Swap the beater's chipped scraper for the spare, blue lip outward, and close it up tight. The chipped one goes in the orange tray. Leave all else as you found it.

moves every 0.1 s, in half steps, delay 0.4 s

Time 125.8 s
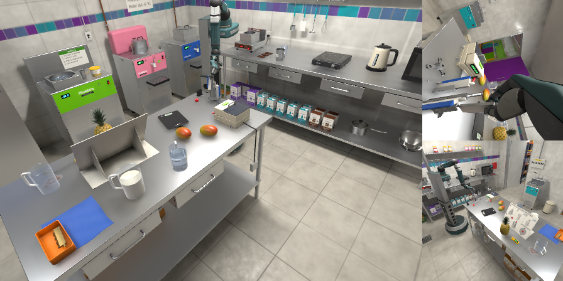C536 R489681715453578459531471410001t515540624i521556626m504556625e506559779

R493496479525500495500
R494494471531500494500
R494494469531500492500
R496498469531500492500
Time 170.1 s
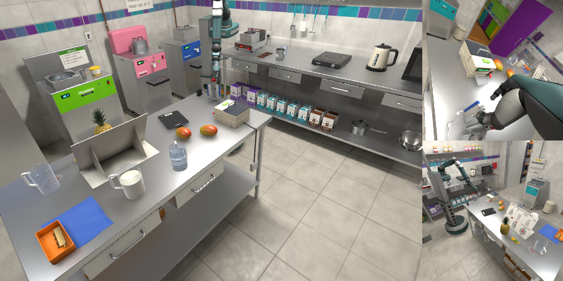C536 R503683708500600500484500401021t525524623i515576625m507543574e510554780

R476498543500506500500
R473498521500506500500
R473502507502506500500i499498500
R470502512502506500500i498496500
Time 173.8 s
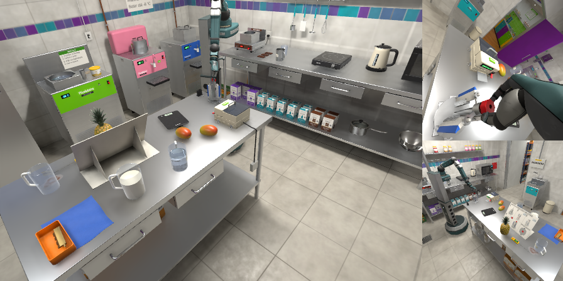C536 R496683711479598498508500400013t515526624i516565624m507544567e508553781

R496498499497530479500
R494498499495530479500t511534486i504471487m500501499
R492500499494530481500t512534487i505472488
R492500501494528481500t512533487i504473489
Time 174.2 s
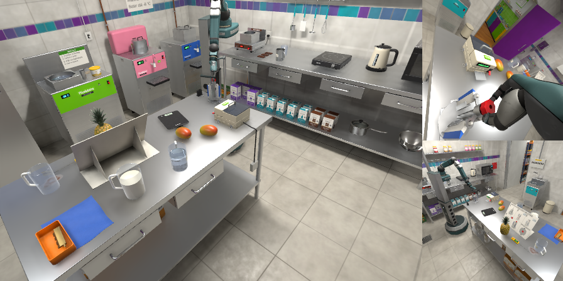C536 R496683711493600501490500401013t510526624i516565624m507544564e507553781

R494500501492528481500t513535486i502471487
R496500499492530481500t514536485i501469486
R496500501490530481500t515536484i501469485
R494500503488528480500t518536484
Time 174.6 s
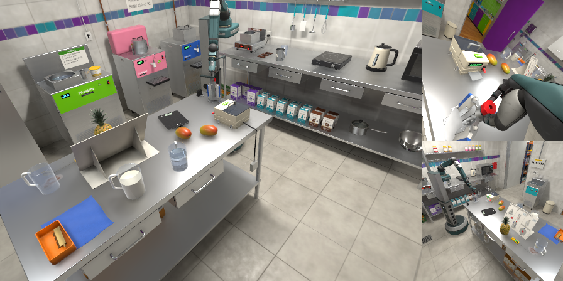C536 R496683711506600498471500404013t509526624i519565625m507545563e506553781

R492502503488528480500t519535485i503470486
R492502503486528480500t519534486i504472487
R493502505484528480500t520533487i504473489
R493502505484526480500t520532487i503474489
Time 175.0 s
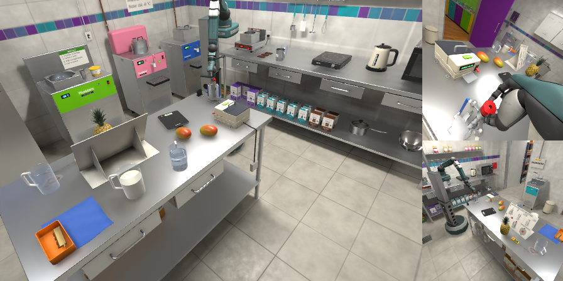C536 R496683711520597488450500413012t507527623i517565625m507545563e505554781

R491504505482526482500t520532488i505475490
R491504507480524481500t519530489i504476491
R491504507480524481500t520530489
R492504503484518486500i502473489
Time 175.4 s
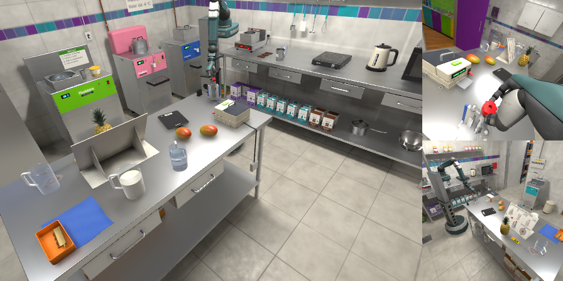C536 R496683711529593476436500423013t507527623i515565624m507545563e505555781

R492502501491510493500i504474490
R492502501t520528490i504476491
hold
hold
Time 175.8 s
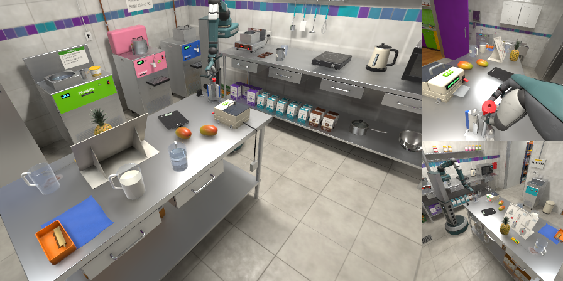C536 R496683711535584458424500435013t509528623i516567625m507545563e504557780

R500500498500500500500
hold
hold
Rt509524490i504474490
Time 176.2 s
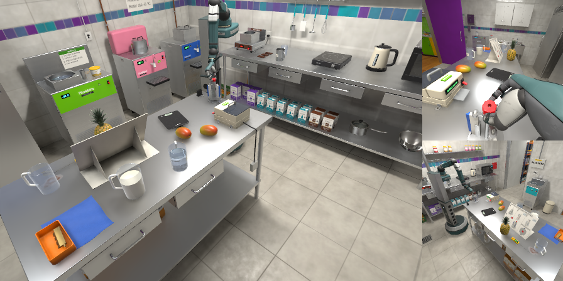C536 R496683711536581454422499438013t510528623i517567625m507545563e504558780

Rt504522491
Rt497520493i505473490
Rt489512496
Rt494509497i500478491
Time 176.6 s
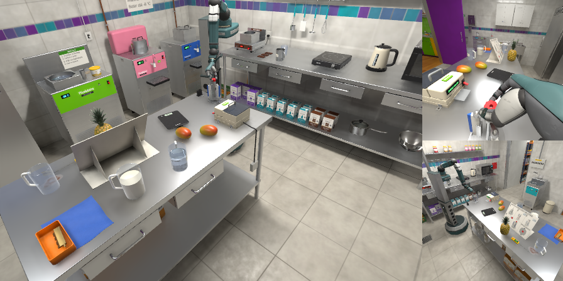C536 R496683711536581454422499437008t526532623i515566625m507545563e504558780

Rt496504498i492494497
Rt496488503i492511502m500499505
Rt498483503i497517503
R497514512t495471505i497531503m500500506
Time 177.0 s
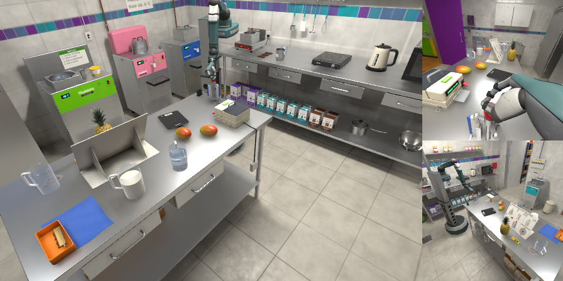C536 R496683710536581453422499438000t529545619i528554622m507545563e504558780

Rt493468504i496544502m500500506
Rt493475502i495548499m500500505
Rt494485501i493534496m499499504
R500502498t496494500i497499499
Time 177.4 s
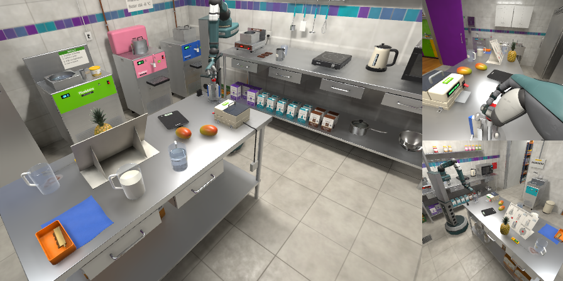C536 R497681710536580453422498438002t525534621i520558622m507544567e504557780

Ri500487502m500500502
Ri501486503
hold
Ri500497501
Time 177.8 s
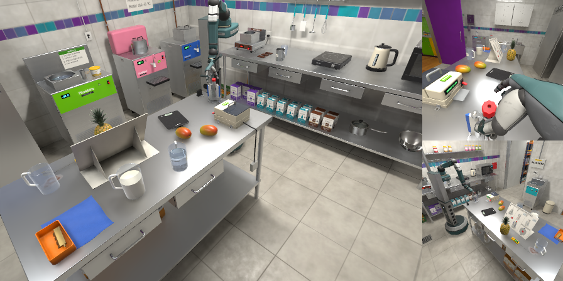C536 R495684711536581454422500438053t517506624i514605622m506543573e503558780

R498484502500502500500
R496462503
R497444512500502500500
R501436522500502498500
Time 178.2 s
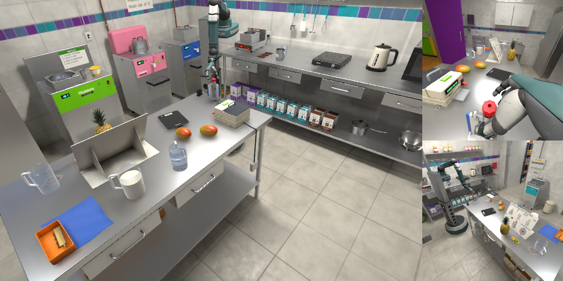C536 R496683711536581454422500438047t516505624i515590625m507544574e504558780

R507438541498502498500
R512444562498502500500
R515450570498502498500
R514454568498502498500
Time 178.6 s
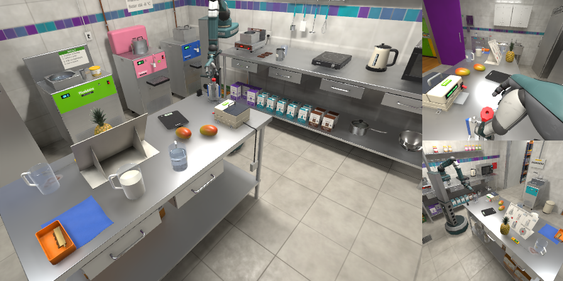C536 R495673714536581453421500439047t516505624i515589626m507544574e504548784

R513462560498502498500
R512466552
R511472544500502498500
R508478535
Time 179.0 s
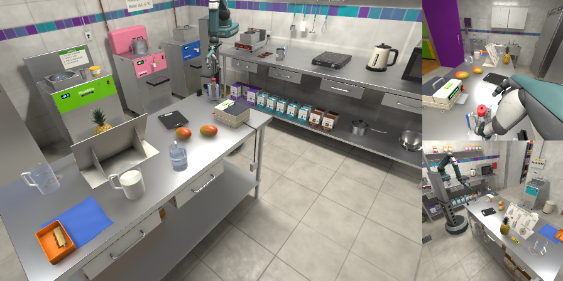C536 R497662726536580451420500440047t516505624i515589626m507544574e505539791

R505486521
R503494506498500500500
hold
hold
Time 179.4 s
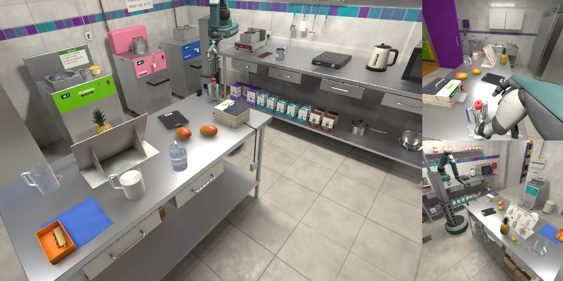C536 R499655737536579450419500442047t516505624i515589626m507544574e507530798

hold
hold
hold
hold
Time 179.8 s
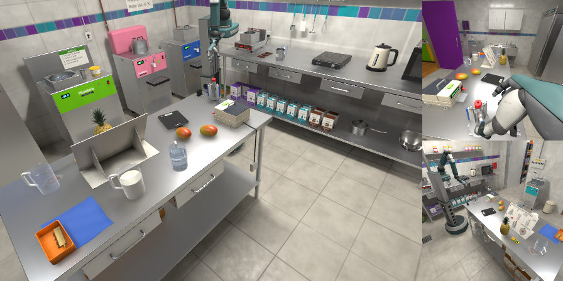C536 R500654738536579449419500442047t516505624i515589626m507544574e507528799

hold
hold
hold
hold
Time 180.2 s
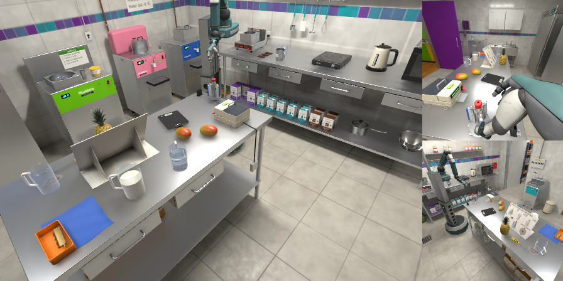C536 R500654738536579449419500442047t516505624i515589626m507544574e507528799

hold
hold
hold
hold
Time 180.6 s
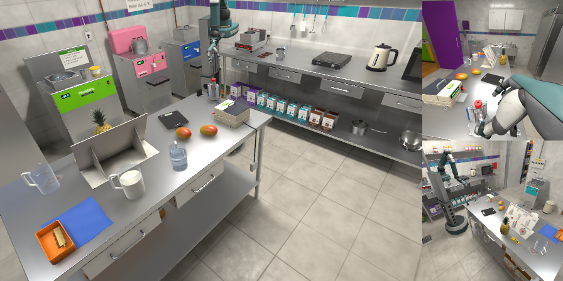C536 R500654738536579449419500442047t516505624i515589626m507544574e507528799

done
